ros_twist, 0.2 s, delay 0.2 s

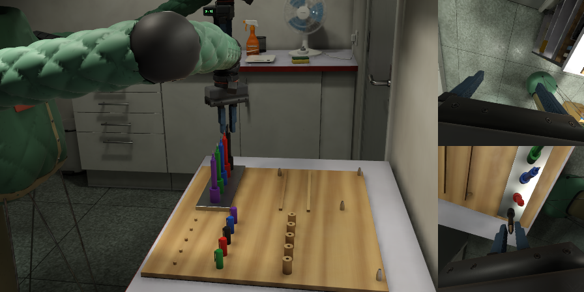R 620 180 144, 0 0 -100, -84 -55 0, 17. L 538 692 320, 0 0 -100, 0 -100 0, 110. Base. Camera 842 -1095 555, -18 92 -34, 98 18 -4

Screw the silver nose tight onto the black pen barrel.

right_twist: {linear: {x: 0.000, y: -0.002, z: 0.001}, angular: {x: 0.00, y: 0.01, z: 2.05}}
right_gripper: {position: 0.017}
left_twist: {linear: {x: 0.000, y: 0.000, z: 0.000}, angular: {x: 0.00, y: 0.00, z: 0.00}}
left_gripper: {position: 0.110}
cmd_vel: {linear: {x: 0.000, y: 0.000}, angular: {z: 0.00}}
